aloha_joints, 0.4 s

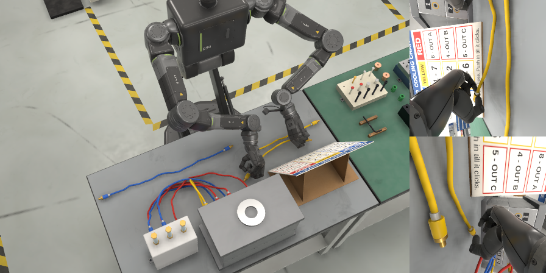R joints 78 9 -116 85 23 -82 60, 533 -65 21, 31 -64 -70, 90 43 0, 12, tips 18 28 106, 17 66 108, 6 43 74, -10 41 66, -21 39 59. L joints 64 45 -98 111 3 -75 41, 494 228 37, 37 60 -71, -85 53 0, 4, tips 17 -34 106, 18 -60 107, 6 -45 63, -10 -42 56, -22 -42 51. Torso joints 339. Base. Camera 1173 -534 1745, -45 19 -87, 41 91 -1
[1.111, 0.788, -1.707, 1.940, 0.056, -1.304, 0.723, 0.04, 0.017, -0.034, 0.106, 0.018, -0.060, 0.107, 0.006, -0.045, 0.063, -0.010, -0.042, 0.056, -0.022, -0.042, 0.051, 1.361, 0.150, -2.033, 1.492, 0.397, -1.438, 1.054, 0.13, 0.018, 0.028, 0.106, 0.017, 0.066, 0.108, 0.006, 0.043, 0.074, -0.010, 0.041, 0.066, -0.021, 0.039, 0.059, 0.339, 0.000, 0.000, 0.000]

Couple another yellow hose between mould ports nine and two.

[1.109, 0.787, -1.708, 1.937, 0.053, -1.301, 0.725, 0.00, 0.018, -0.039, 0.104, 0.019, -0.054, 0.104, 0.006, -0.045, 0.062, -0.011, -0.042, 0.056, -0.021, -0.041, 0.051, 1.312, 0.204, -2.041, 1.515, 0.274, -1.326, 1.016, 0.13, 0.018, 0.028, 0.106, 0.017, 0.067, 0.107, 0.006, 0.043, 0.075, -0.010, 0.041, 0.065, -0.021, 0.039, 0.058, 0.340, 0.000, 0.000, 0.000]
